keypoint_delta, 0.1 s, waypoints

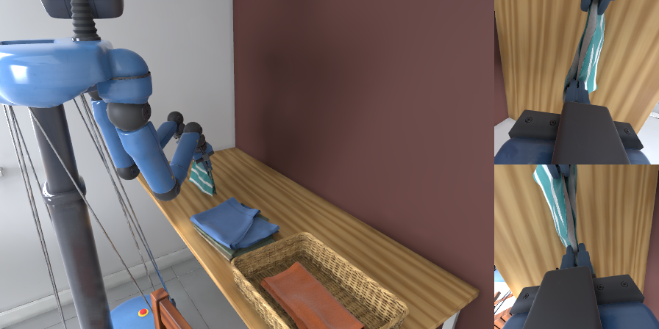R -184 637 1446, 20 92 33, 80 -35 49, 10. L -253 638 1558, 38 92 3, -80 35 -49, 3. Base. Camera 805, 0 39 92, 100 0 0

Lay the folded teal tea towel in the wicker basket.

R507480499504498502497501498 L507479499504498502497501498 B500500500
